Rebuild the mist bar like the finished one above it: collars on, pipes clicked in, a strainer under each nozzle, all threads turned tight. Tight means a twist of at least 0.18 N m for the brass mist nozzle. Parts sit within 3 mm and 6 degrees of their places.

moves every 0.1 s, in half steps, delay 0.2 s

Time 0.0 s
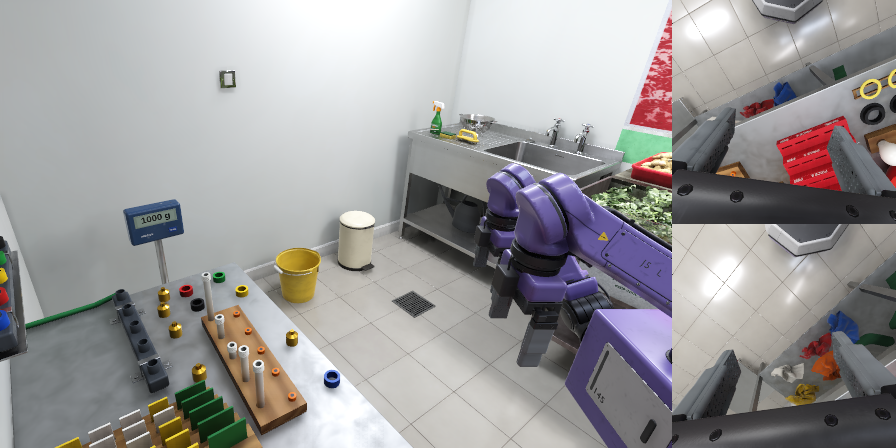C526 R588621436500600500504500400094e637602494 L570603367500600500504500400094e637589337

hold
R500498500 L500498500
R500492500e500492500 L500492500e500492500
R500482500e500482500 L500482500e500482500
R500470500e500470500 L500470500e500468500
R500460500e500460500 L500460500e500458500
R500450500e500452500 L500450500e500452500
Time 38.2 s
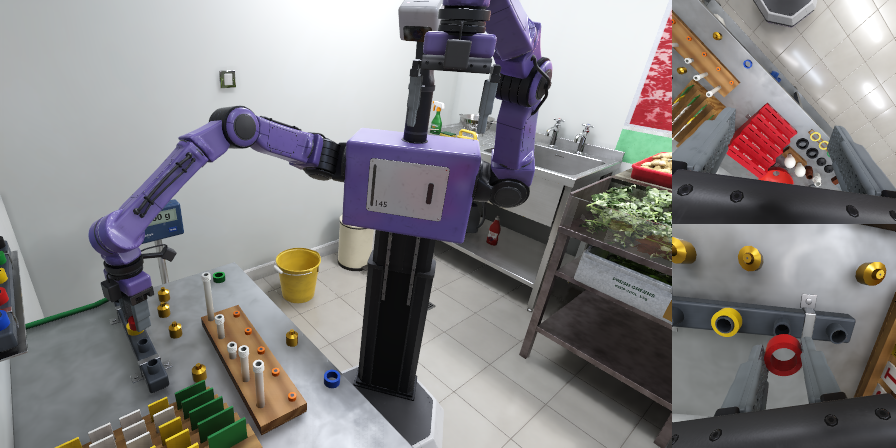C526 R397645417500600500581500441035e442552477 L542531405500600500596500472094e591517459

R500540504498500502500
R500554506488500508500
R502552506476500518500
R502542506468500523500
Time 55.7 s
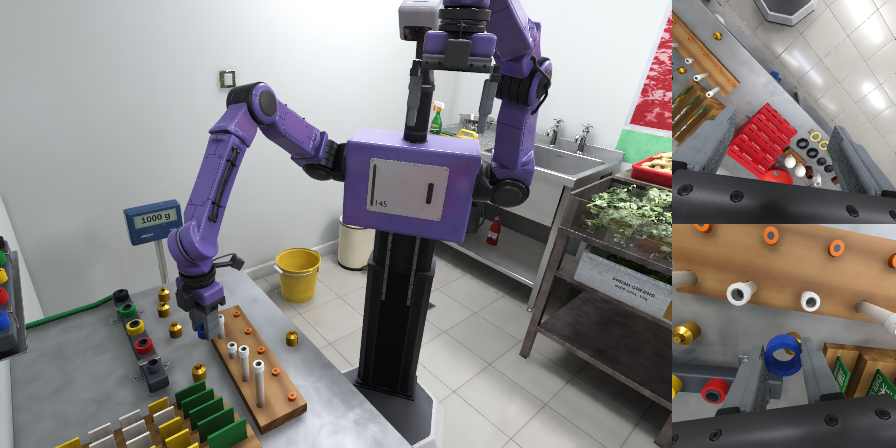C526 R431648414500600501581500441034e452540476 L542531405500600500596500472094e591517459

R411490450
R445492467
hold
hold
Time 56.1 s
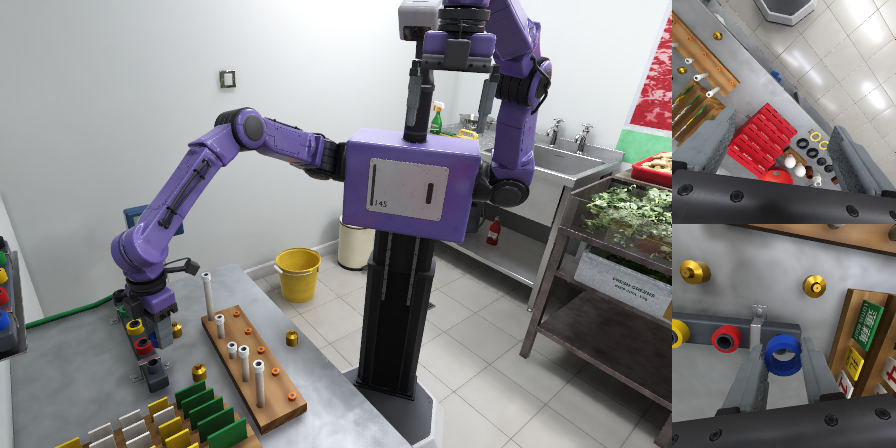C526 R411646405500600501581500441034e446553471 L541531405500600500596500472094e591517459

hold
hold
hold
hold
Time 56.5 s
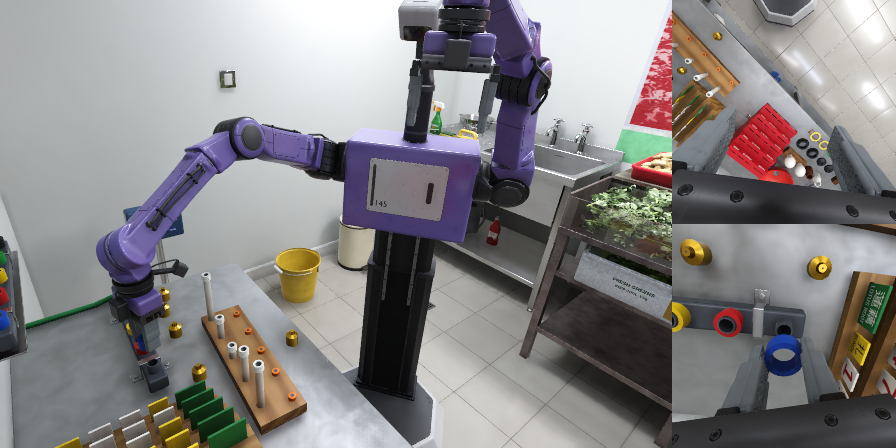C526 R408645403500600500581500441034e446557470 L542531405500600500596500472094e591517459

R500500498
R500500498
hold
hold
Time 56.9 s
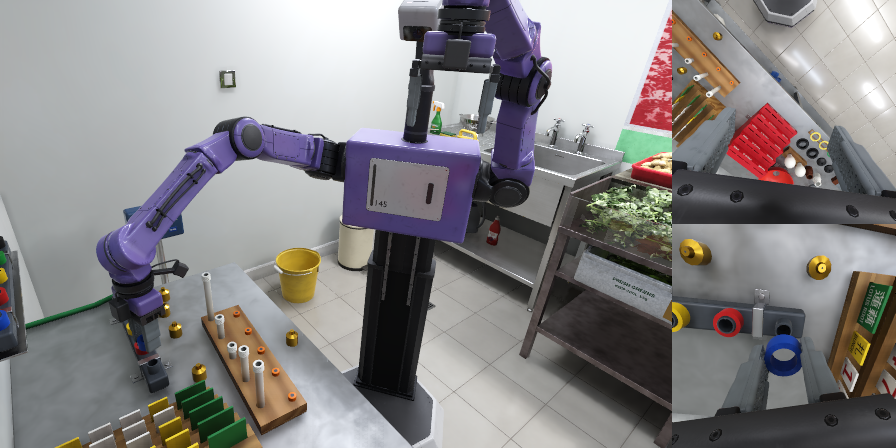C526 R408645403500600500581500441034e446557470 L541531405500600500596500472094e591517459

hold
R502520500
R502540502498500502500
R502554504486500508500
R502552506474500519500
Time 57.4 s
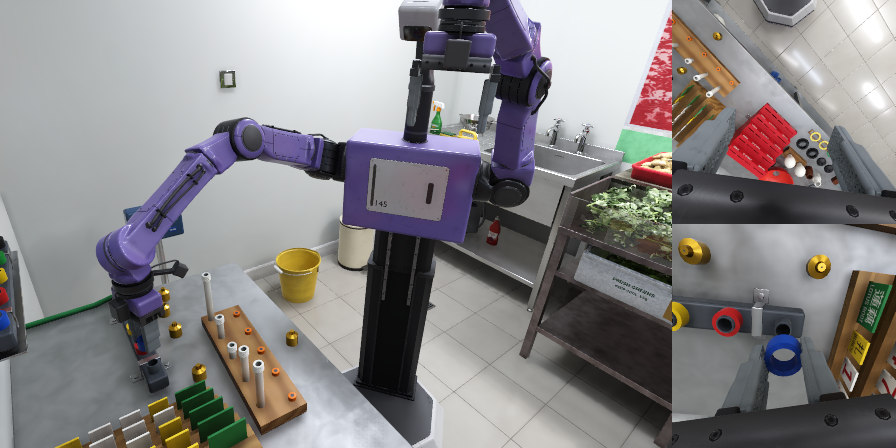C526 R408646402500600500581500441034e446557470 L542531405500600500596500472094e591517459

R502542506468500523500
R502530506470500523500
R502520502480500514500
R500512498488500508500
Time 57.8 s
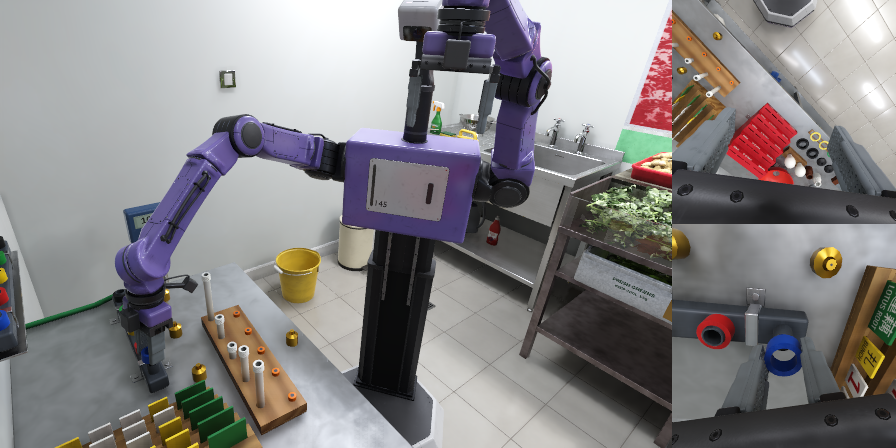C526 R409655403492599489581500441034e446554471 L541531404500600500596500472094e591517459

R496508494
R494506492502500500500
R494506494512500492500
R498506494522500484500
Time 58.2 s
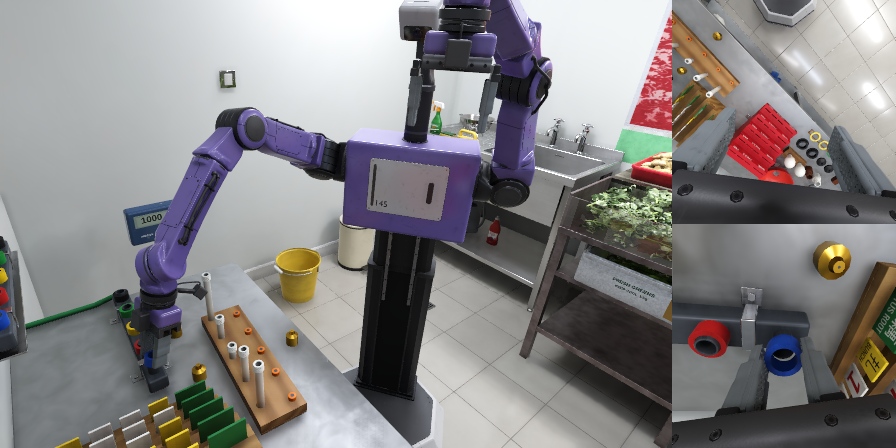C526 R409658403485597480581500441034e447551472 L542531405500600500596500472094e591517459

R498508496528500477500
R500510498530500477500
R500514500520500484500
R502518500
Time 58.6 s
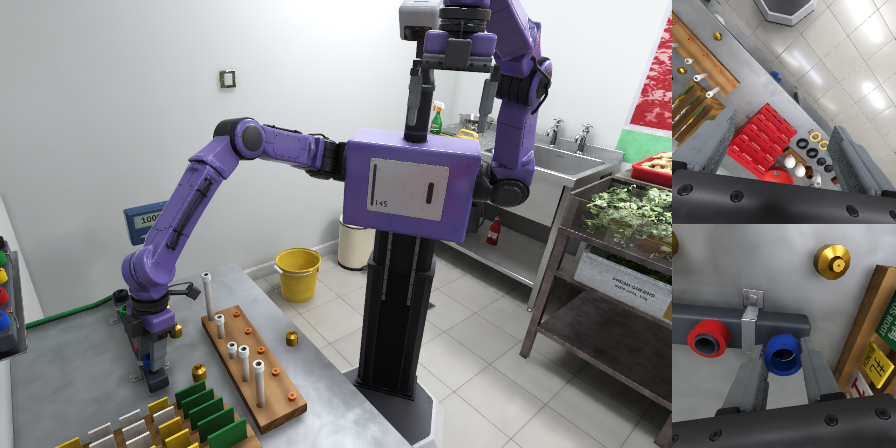C526 R408659403493599491581500441034e446558469 L542531405500600500596500472094e591517459

R502522500502500498500
R502522500
hold
R500508500
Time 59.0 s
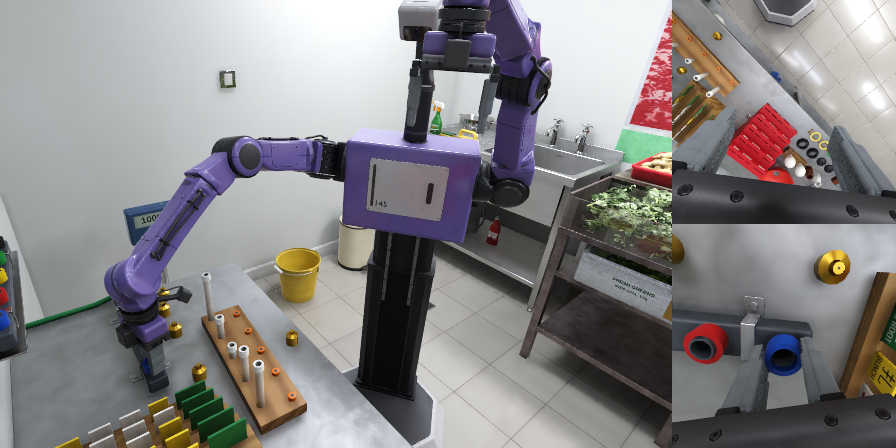C526 R408662403500600500581500441034e445566467 L542531405500600500596500472094e591517459

hold
hold
R500504500500500500514
hold
hold
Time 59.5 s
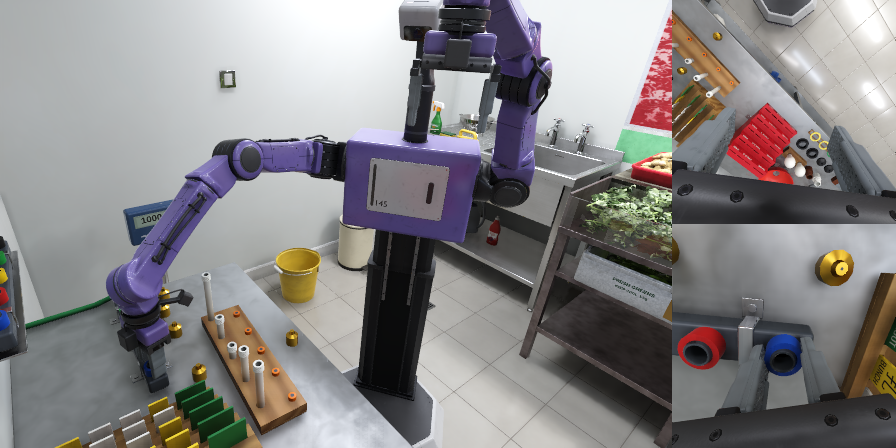C526 R408663403500600500581500441034e445567466 L542531405500600500596500472094e591517459

hold
R504482502
R508454504
R526428509e500432524
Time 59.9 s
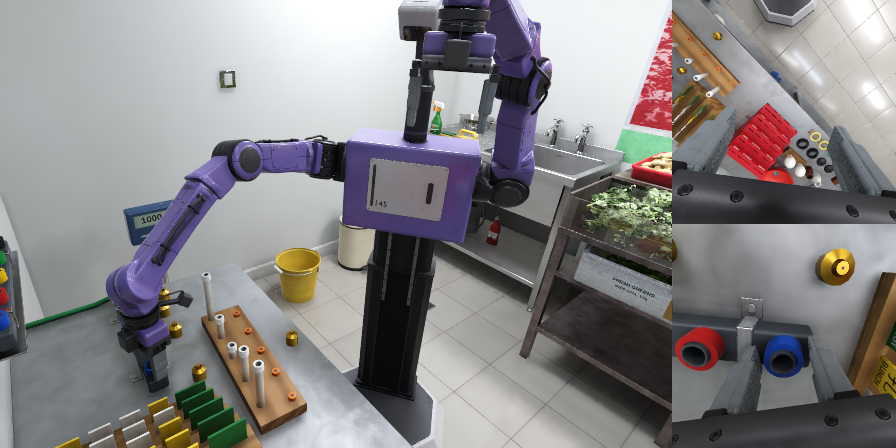C526 R408664403500600500581500441048e445568466 L541531404500600500596500472094e591517459

R556422521
R589438532
R611466542
R621492546
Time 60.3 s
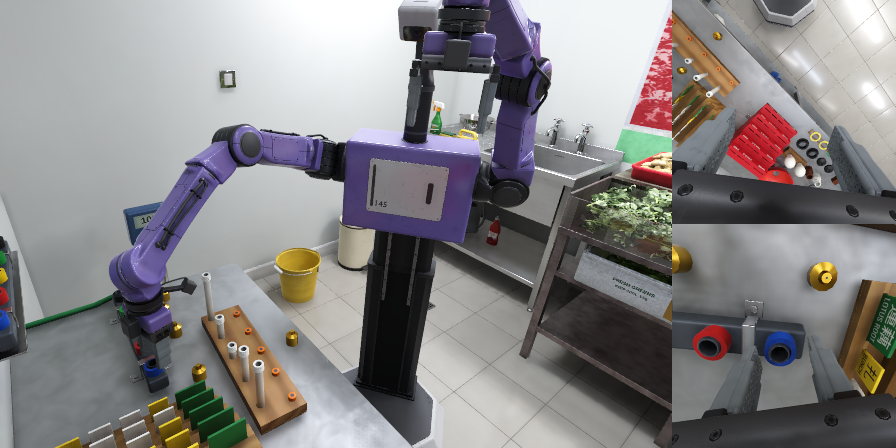C526 R412655404500600499581500441048e446558470 L541531404500600500596500472094e591517459

R625508548
R617514544
R603514538502500498500
R575510529
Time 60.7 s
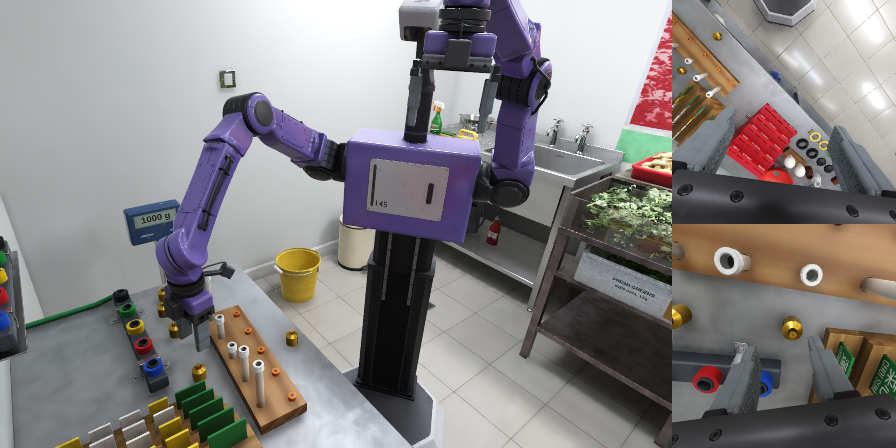C526 R432651411499600499581500441048e452543473 L542531405500600500596500472094e591517459

R542506517
R516502508
hold
hold
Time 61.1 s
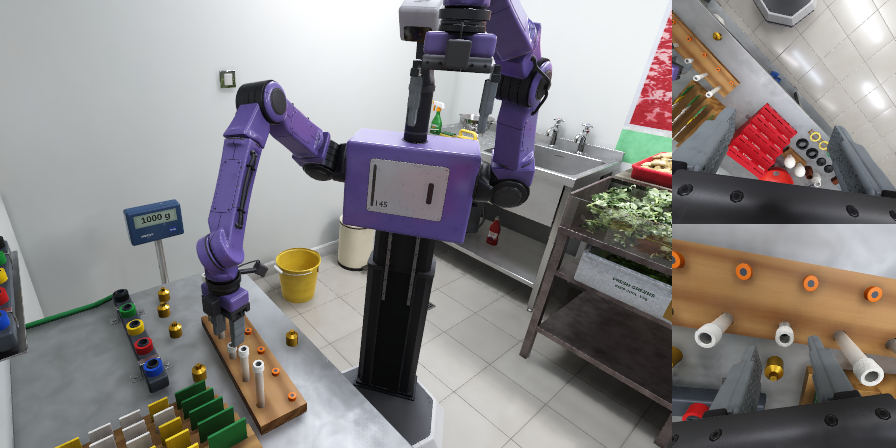C526 R446653417500600500581500441048e459537474 L542531405500600500596500472094e591517459

hold
R502522500500500500494
R502542500
R502554500
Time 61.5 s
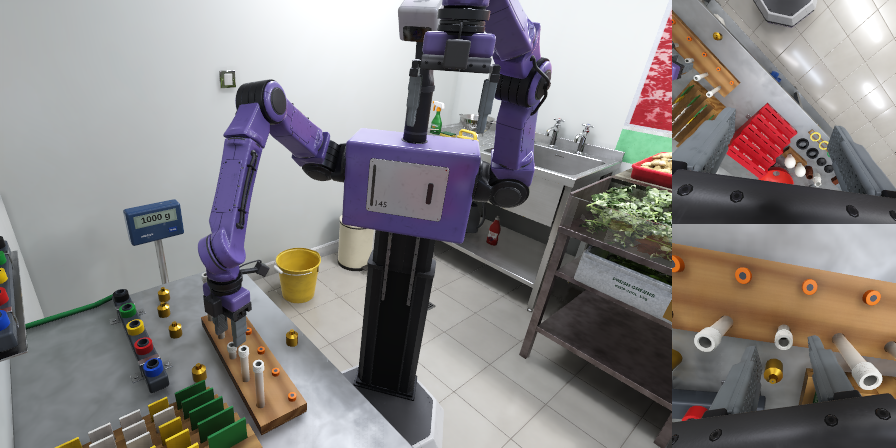C526 R447653417500600500581500441048e459537474 L541531405500600500596500472094e591517459

R500548498
R500532498
hold
hold
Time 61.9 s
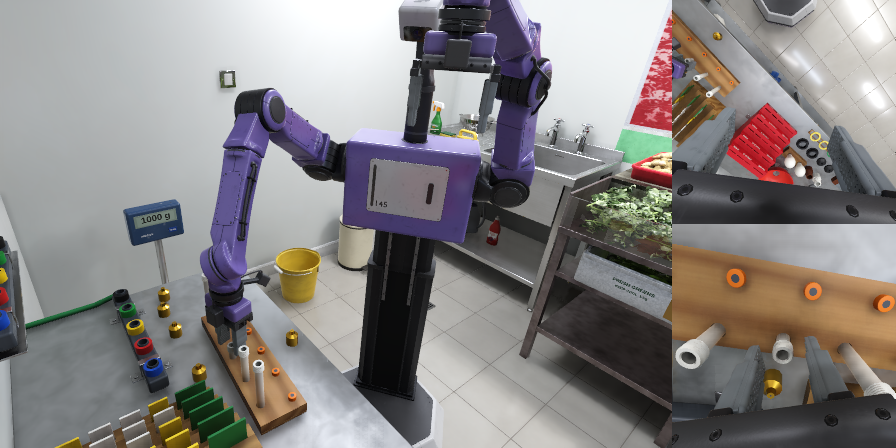C526 R447660417500600500581500441042e458541470 L542531405500600500596500472094e591517459

hold
hold
hold
hold
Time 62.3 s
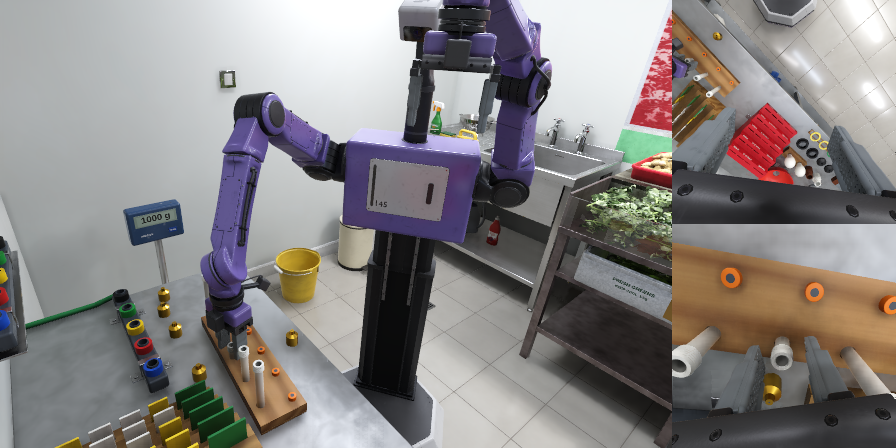C526 R447662416500600500581500441042e458543469 L542531405500600500596500472094e591517459

R500500502
hold
hold
hold
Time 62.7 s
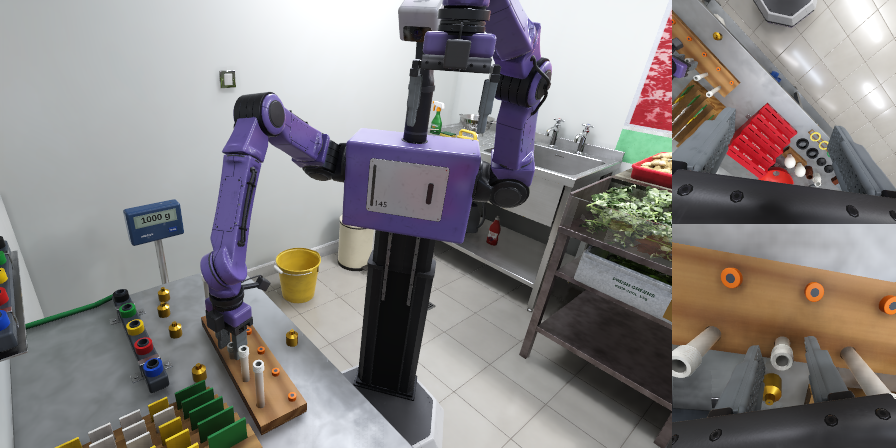C526 R447662417500600500581500441042e458543469 L541531405500600500596500472094e591517459

hold
R500498500500500500460
R500498500500500500460
R500498500500500500460
hold
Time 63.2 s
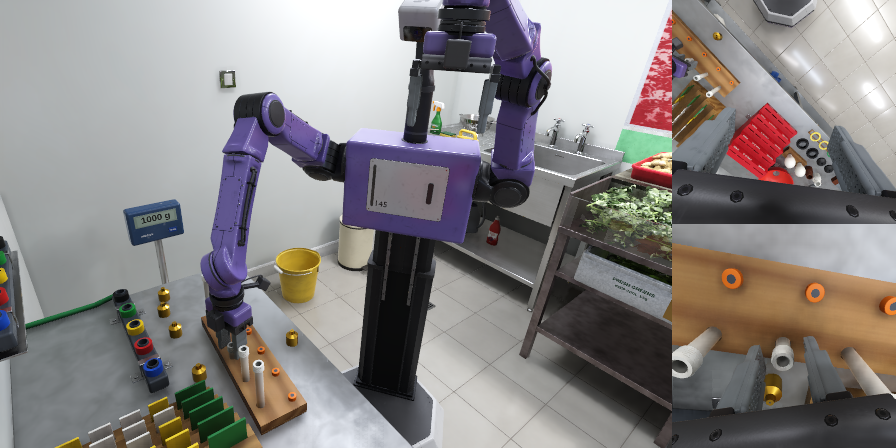C526 R447662417500600500581500441024e458543469 L541531405500600500596500472094e591517459

R500484500
R498454502
R486420504e495456542
R468396509e487448558
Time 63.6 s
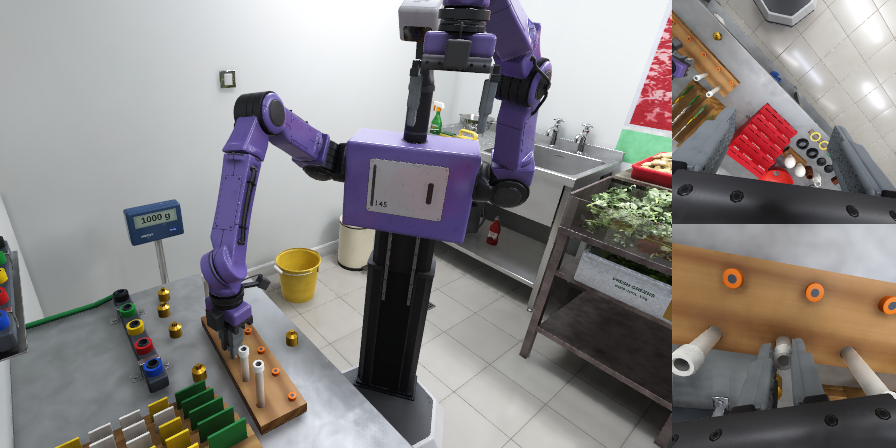C526 R447661417500600500581500441018e458542469 L541531405500600500596500472094e591517459

R438402517
R406428524
R381460530
R369484535
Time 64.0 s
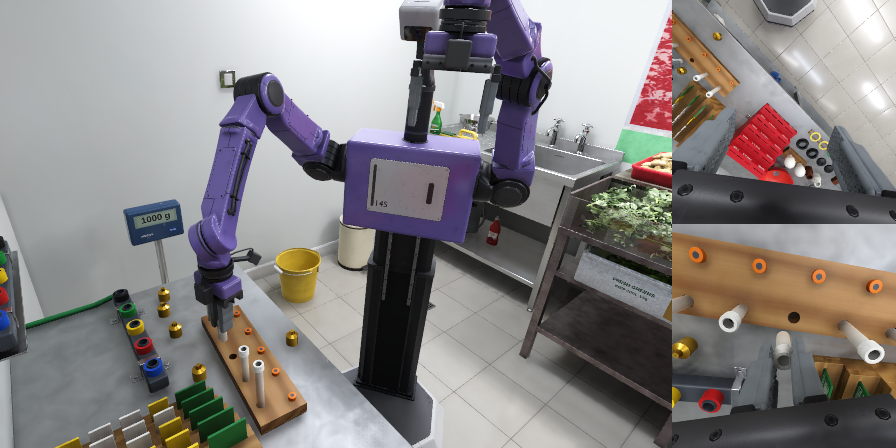C526 R440644418500600499581500441018e457534478 L542531405500600500596500472094e591517459

R367496539
R371500547
R375500555e445530541
R377500562e447530545
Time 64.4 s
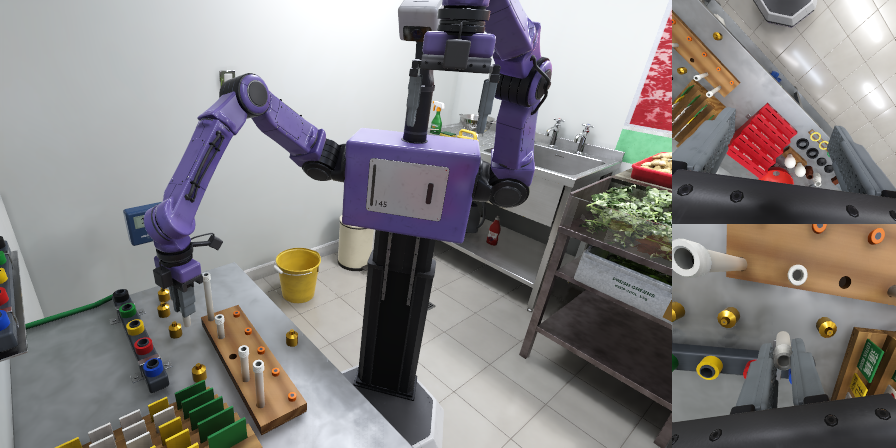C526 R418641424501600500581499441018e447536485 L541531404500600500596500472094e591517459

R381500570e449530549
R384500576
R388500580
R392500582
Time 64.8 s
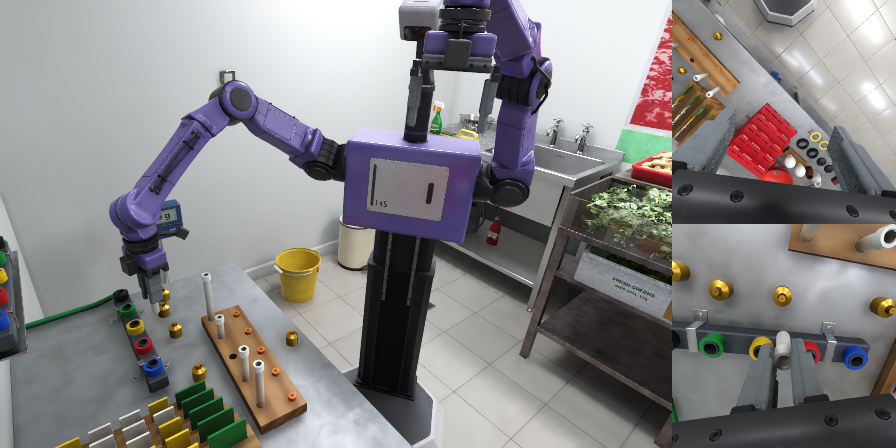C526 R397641435500600500581499441018e438541493 L542531405500600500596500472094e591517459

R394500586
R396498588
R404498584
R415500576
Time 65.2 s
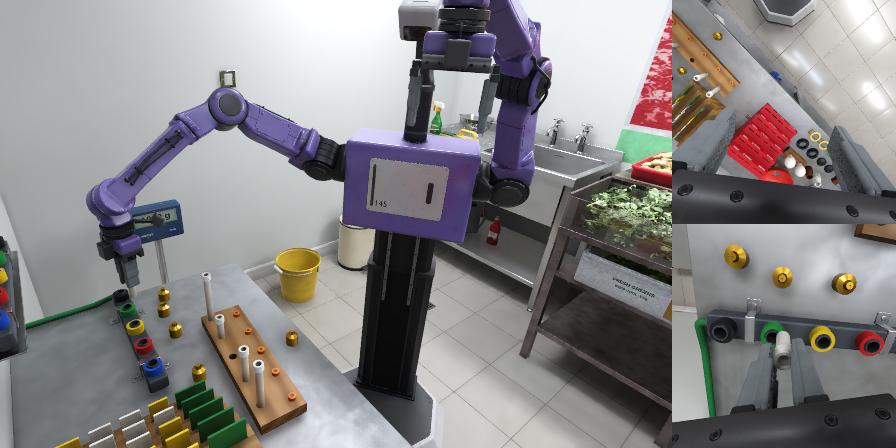C526 R378641449500600500581499441018e431547501 L542531405500600500596500472094e591517459

R439500555
R467500531
hold
hold
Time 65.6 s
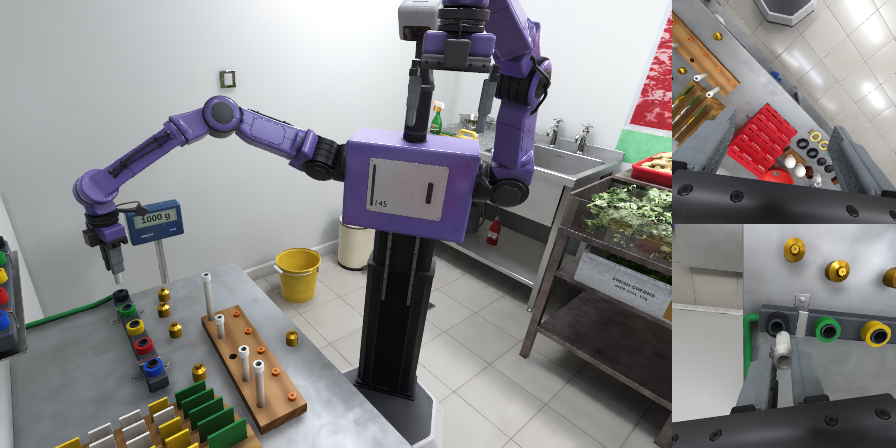C526 R364641462500600499581499441018e427553507 L541531405500600500596500472094e591517459

hold
hold
R500500502502500496500
R498504502502500494500
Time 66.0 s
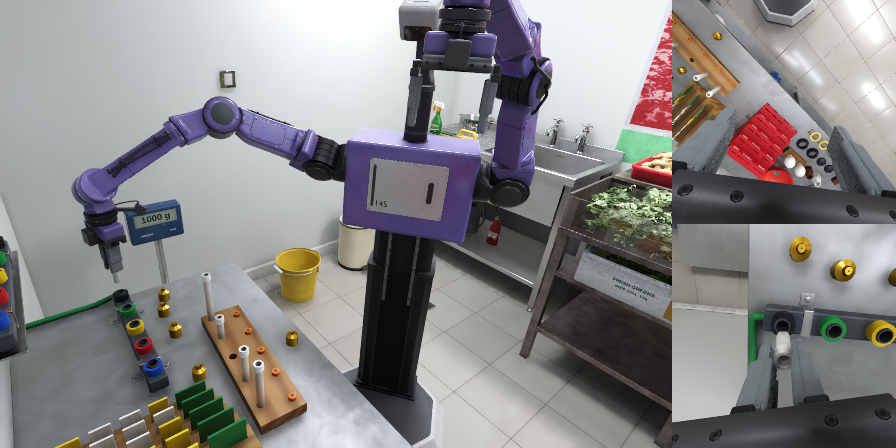C526 R363641462500600500581500441018e426553507 L542531405500600500596500472094e591517459

R498522500502500494500
R500540500
R500544500
R500534500
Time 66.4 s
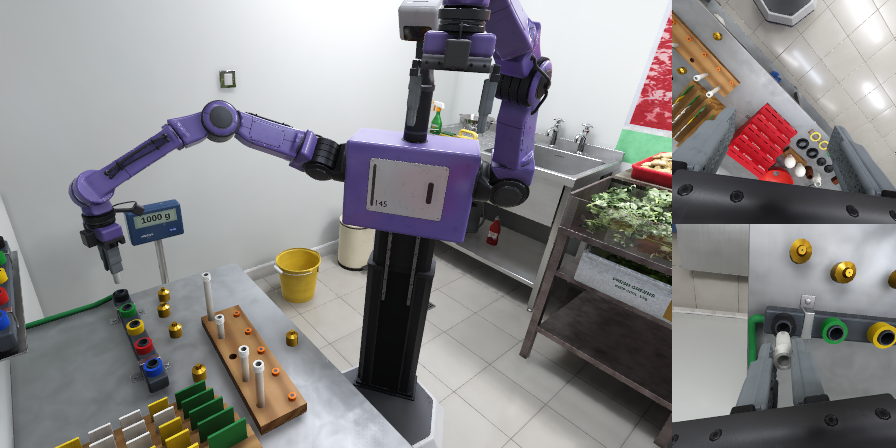C526 R363643463503600501581498441018e426555506 L542531405500600500596500472094e591517459

R500522500
R502518500
R502520500
R500522500
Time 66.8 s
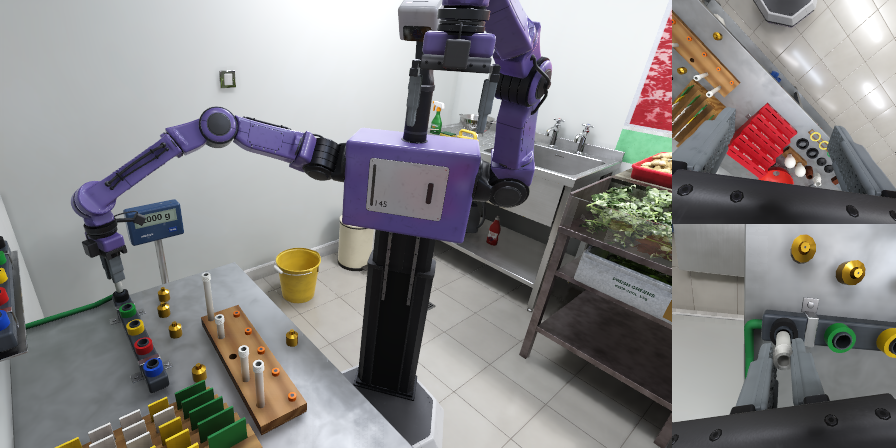C526 R363649463503600501581498441018e425559505 L541531405500600500596500472094e591517459

R500516500
R500508500
hold
hold
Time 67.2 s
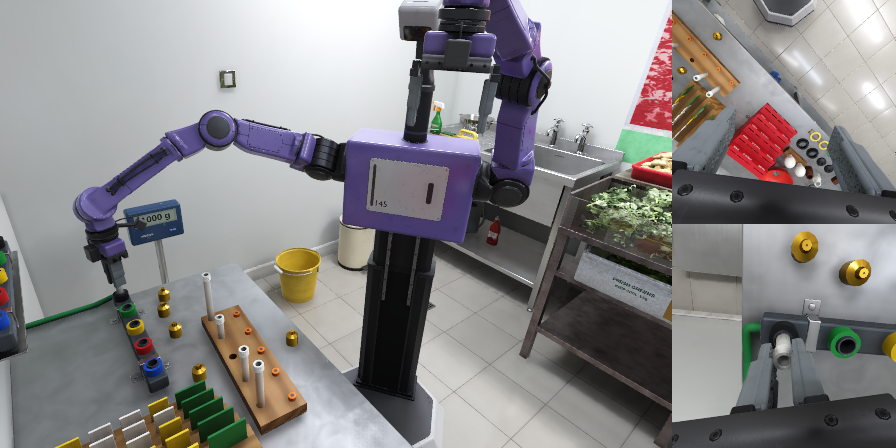C526 R363652462503600501581498441018e424561504 L541531405500600500596500472094e591517459

hold
hold
hold
R500510498500500504500
R498520498498500506500e498504508
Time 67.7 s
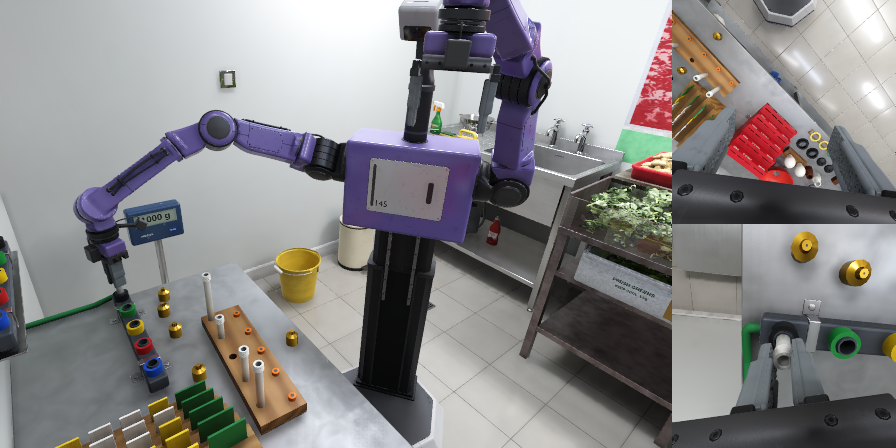C526 R363652463503600501581498441018e424561504 L542531405500600500596500472094e591517459

R500528500
R498528500
R498534500
R498540500
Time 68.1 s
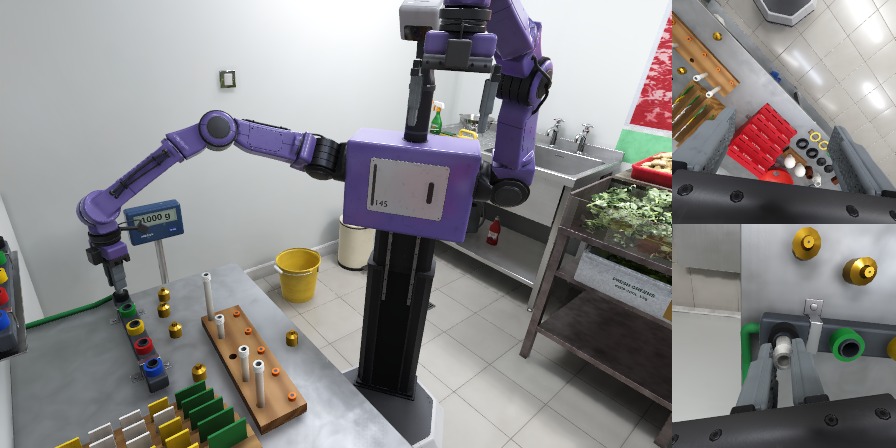C526 R363654462500600500581500441018e424561505 L542531405500600500596500472094e591517459

R498542500500500498500
R498538500
R498528500
R498516500
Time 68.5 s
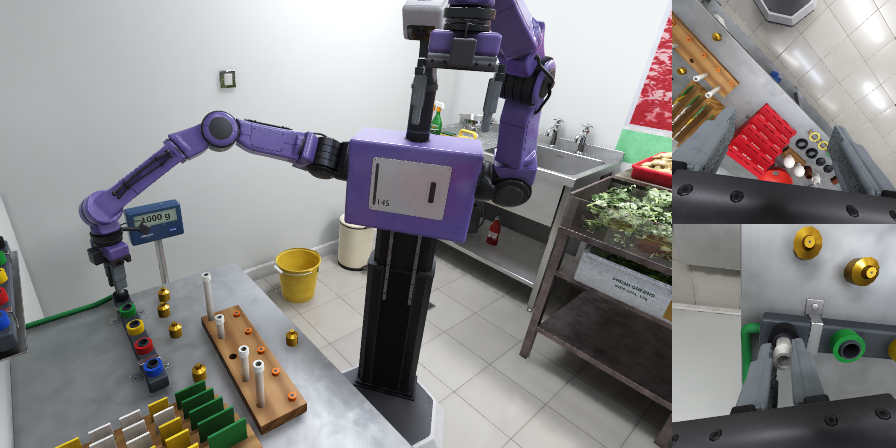C526 R363655463499600500581501441018e424562504 L543531406499600500596501472094e591517459

R498504500
R498496500
hold
R498494498
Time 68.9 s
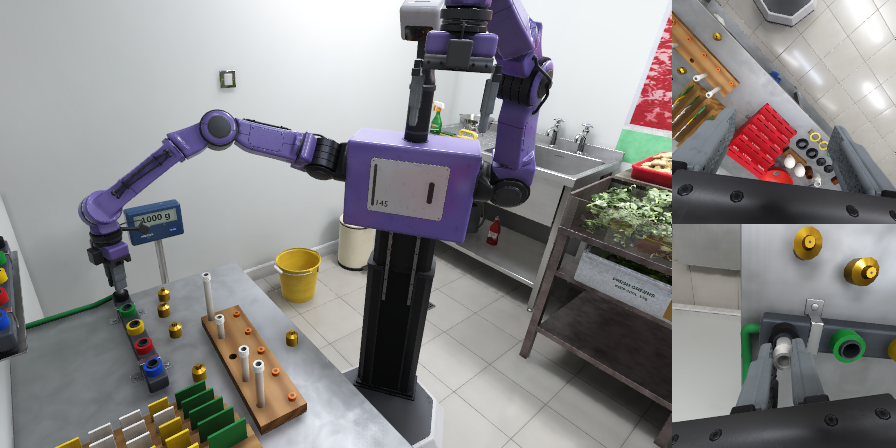C526 R363655463500600500581500441018e424561505 L542531405500600500596500472094e591517459

hold
hold
R498494498500500500524
hold
hold
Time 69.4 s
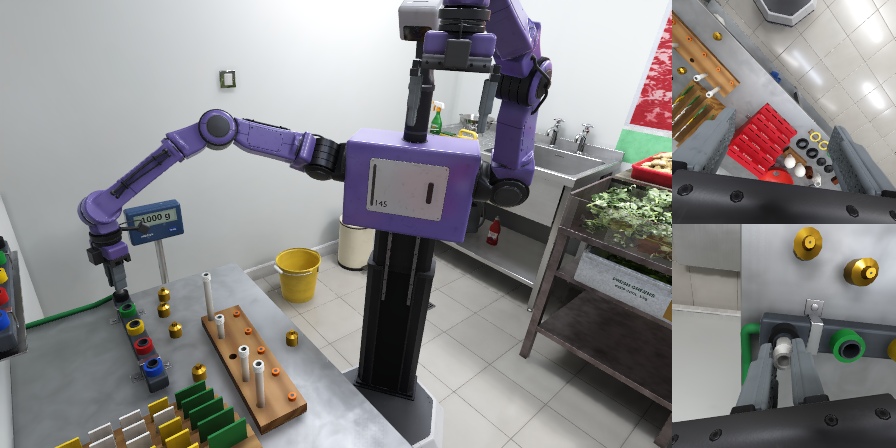C526 R363655463500600500581500441018e424561505 L542531405500600500596500472094e591517459

hold
R502496500
R508470496500502500500
R518440486500504500500
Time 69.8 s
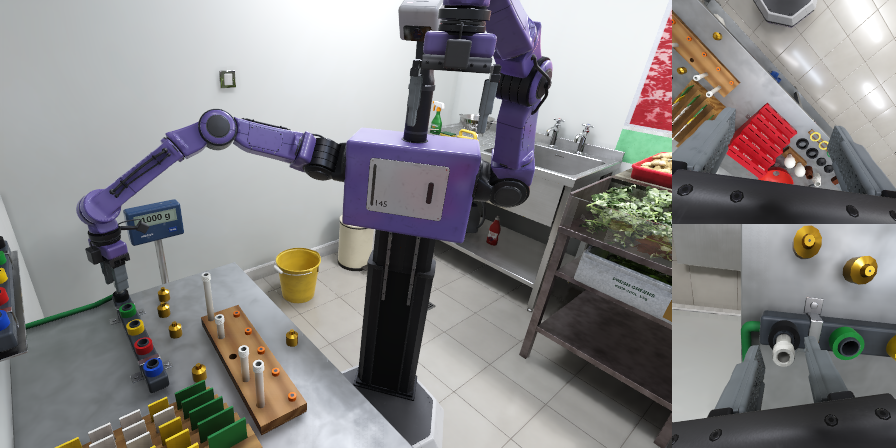C526 R363654462500600500581500441042e424560505 L542531405500600500596500472094e591517459

R543428463
R571436441500504500500
R595462424502504500500
R606486418502504500500
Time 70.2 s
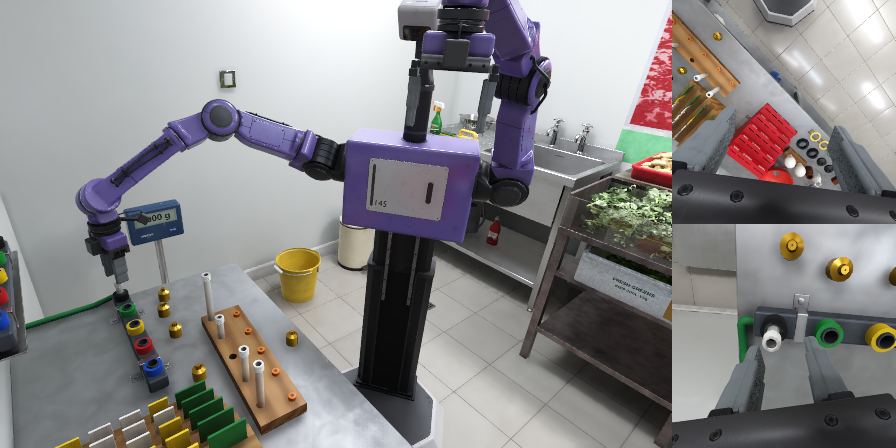C526 R367645459500600499580500440042e426555506 L541531405500600500596500472094e591517459

R614504422500504498500e535460461
R621510430500504498500e537462465
R627510441500504498500e539460469
R631510451500504500500e545458467
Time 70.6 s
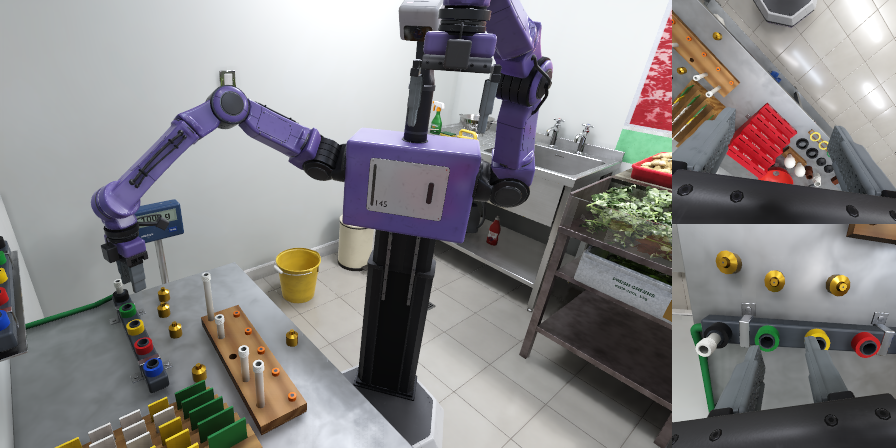C526 R385642445500600500578500438042e432545500 L542531404500600500596500472094e591517459

R635510461500504500500
R637510467500504500500
R637510473498504498500
R636510477498504498500
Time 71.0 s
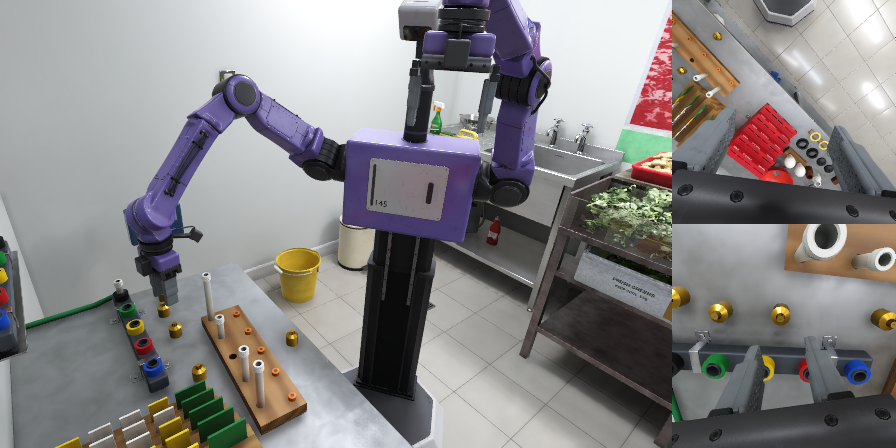C526 R408644437499600500577501436042e440538494 L542531405500600500596500472094e591517459

R622510486500504498500
R602508488500504498500
R564504495
R532502495
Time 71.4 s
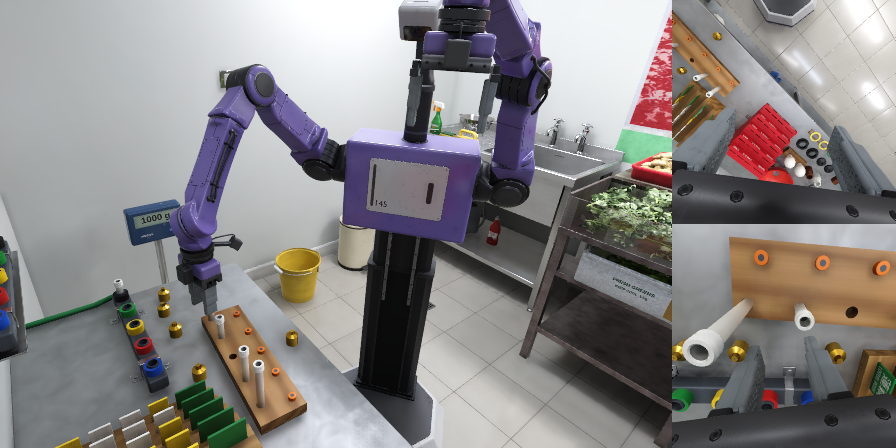C526 R430646433499600500575500434042e451531488 L542531405500600500596500472094e591517459

hold
R500500500500500500500
hold
hold
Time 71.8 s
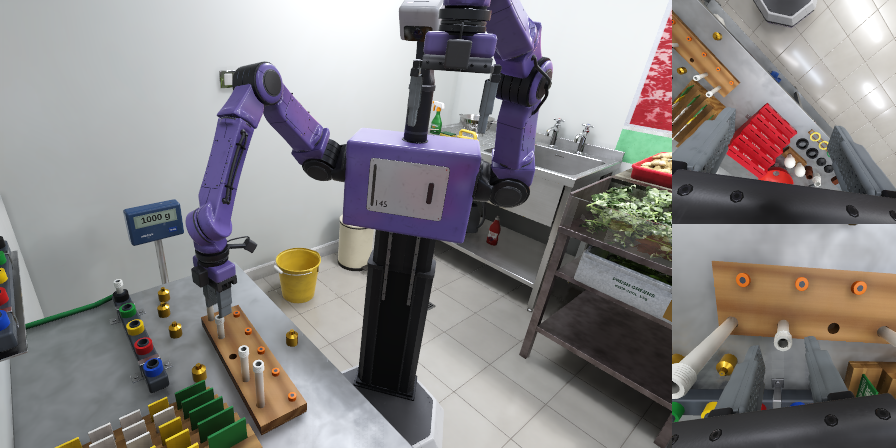C526 R436646432500600500575500433042e455529486 L542531405500600500596500472094e591517459

R500520500
R500542500
R500556500e483530474
R500550498
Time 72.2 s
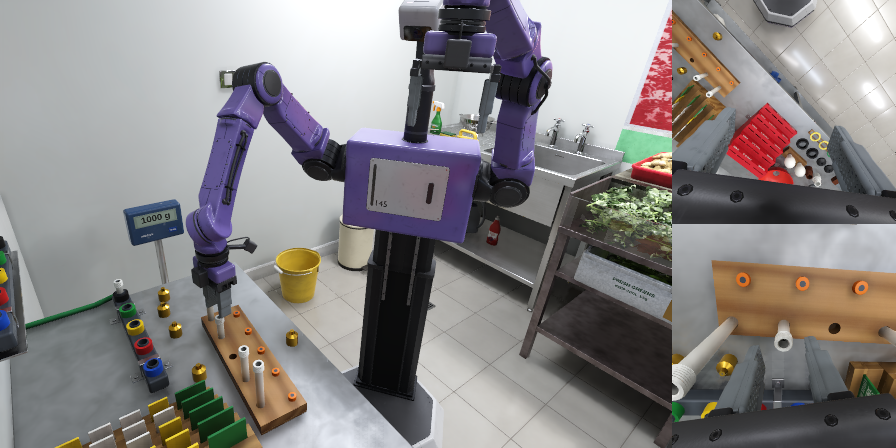C526 R436648432500600500575500433042e455530486 L542531405500600500596500472094e591517459

R500532500
hold
hold
hold
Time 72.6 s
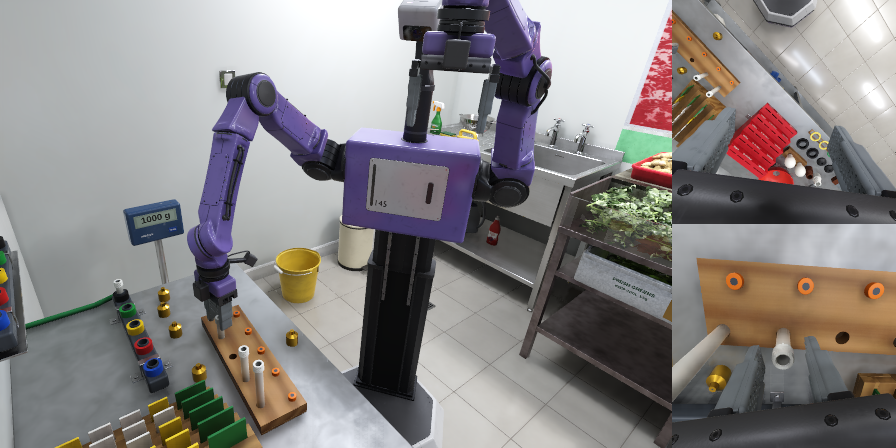C526 R436656432500600500575500433042e452534482 L541531404500600500596500472094e591517459

hold
R500500498500500500460
R500500498500500500460
R500500500500500500460
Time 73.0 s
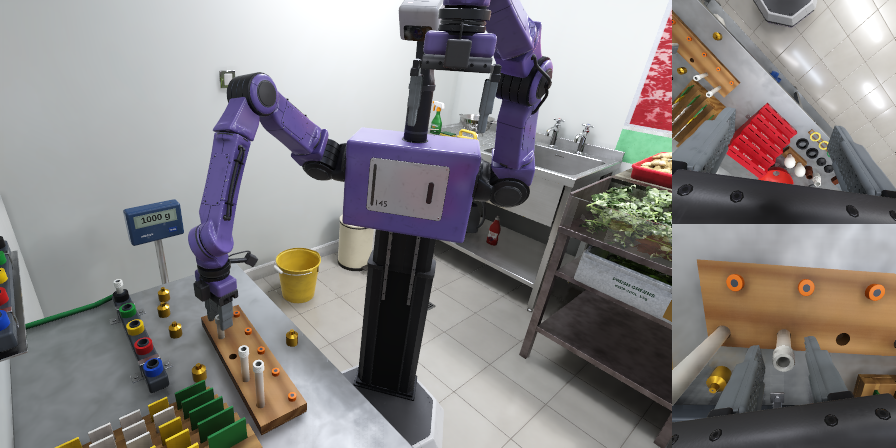C526 R436656433500600500575500433042e452534481 L542531405500600500596500472094e591517459

hold
R500494502
R500466500
R494434494
R477410474500496500500
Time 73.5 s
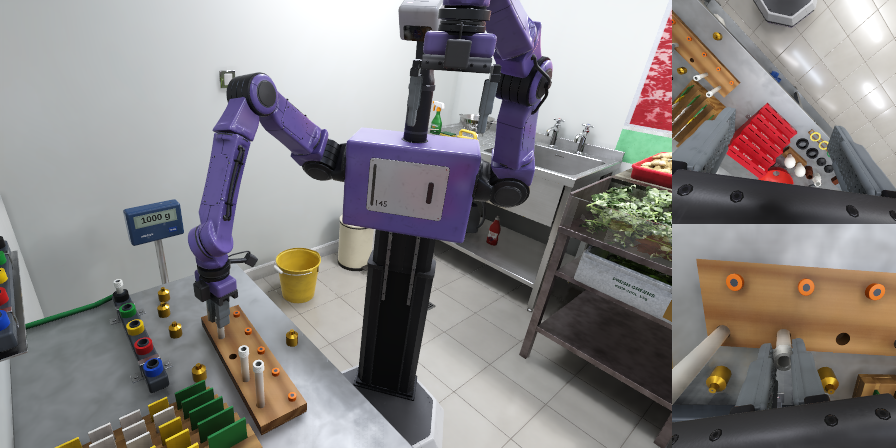C526 R436656432500600500575500433018e452534481 L542531405500600500596500472094e591517459

R455408451500494500500
R432430425500492500500
R414456410500492500500
R406478400500492500500
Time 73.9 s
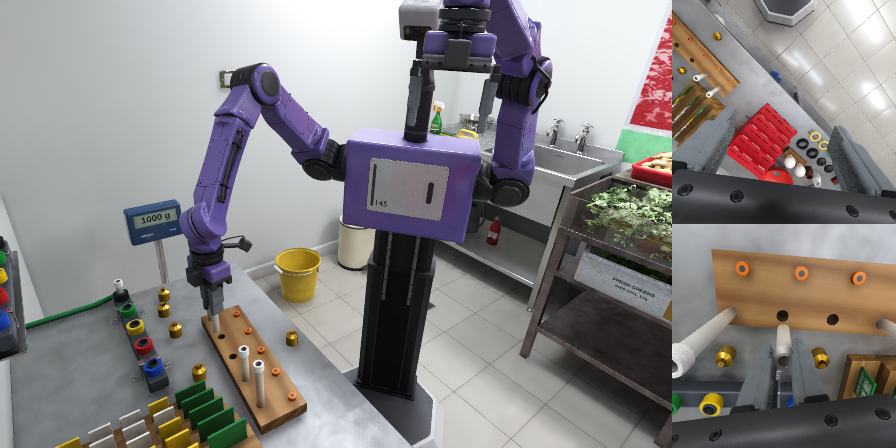C526 R433643429500600500576500435018e453530486 L542531405500600500596500472094e591517459

R404484398500492500500
R414486410500492500500
R428486425498494502500
R457490453498496502500
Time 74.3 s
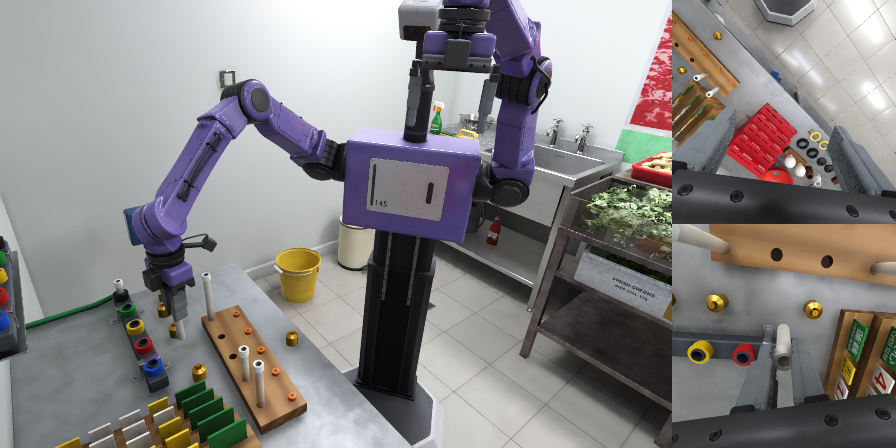C526 R418637413501600501579500438018e448540479 L541531404500600500596500472094e591517459

R480496476
hold
hold
hold
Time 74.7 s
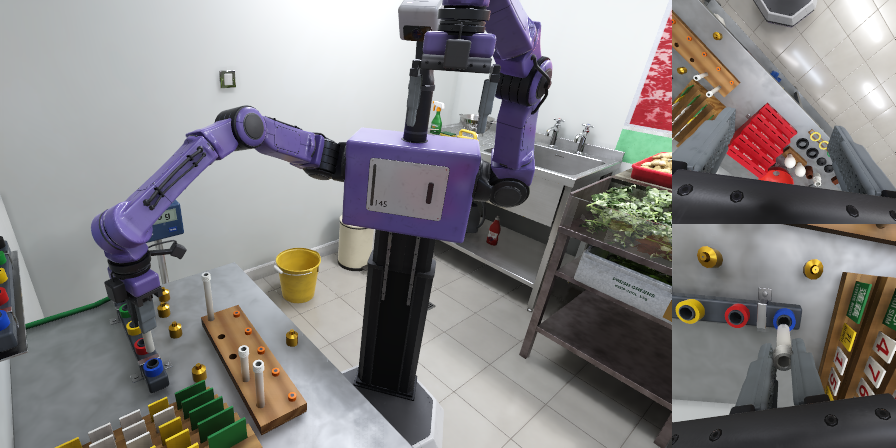C526 R408635403500600500580500441018e447551472 L541531404500600500596500472094e591517459

R502522500
R502542500
R502548500
R500536500
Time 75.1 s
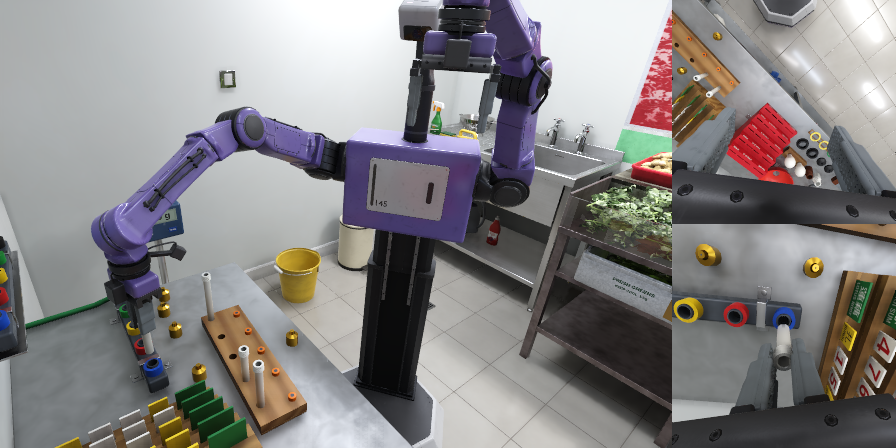C526 R409636403500600500580500441018e447552472 L542531405500600500596500472094e591517459

R500522500
R500518502
R500518502
R500520500
